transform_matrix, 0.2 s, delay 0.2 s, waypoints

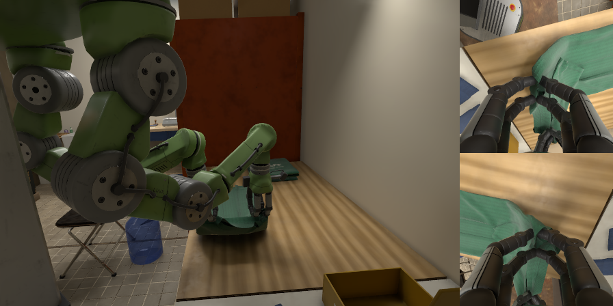R 459 -190 148, 8 10 -99, -63 -77 -13, 0, tips 19 -9 145, 18 7 145, -18 4 143, -18 -5 144. L 350 -71 148, 18 -5 -98, 89 43 14, 1, tips 18 9 145, 18 -8 144, -18 -8 144, -18 8 144. Base. Camera -153 -552 533, 77 59 -25, 60 -80 -5
right matrix: 0.776 -0.626 0.080 0.459 -0.631 -0.769 0.100 -0.190 -0.002 -0.128 -0.992 0.148; gripper: 0.000; thumb: 0.019 -0.009 0.145; index: 0.018 0.007 0.145; middle: -0.018 0.004 0.143; ring: -0.018 -0.005 0.144
left matrix: -0.416 0.892 0.176 0.350 0.901 0.431 -0.052 -0.071 -0.123 0.137 -0.983 0.148; gripper: 0.001; thumb: 0.018 0.009 0.145; index: 0.018 -0.008 0.144; middle: -0.018 -0.008 0.144; ring: -0.018 0.008 0.144
base: 0.000 0.000 0.000

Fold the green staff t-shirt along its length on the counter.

right matrix: 0.774 -0.628 0.083 0.473 -0.633 -0.767 0.103 -0.179 -0.001 -0.132 -0.991 0.172; thumb: 0.019 0.011 0.134; index: 0.018 -0.022 0.127; middle: -0.018 -0.022 0.127; ring: -0.018 0.021 0.127
left matrix: -0.485 0.854 0.190 0.362 0.863 0.502 -0.050 -0.060 -0.138 0.140 -0.980 0.172; gripper: 0.000; thumb: 0.019 -0.010 0.134; index: 0.018 0.019 0.128; middle: -0.018 0.021 0.127; ring: -0.018 -0.021 0.127
base: 0.000 0.000 0.001
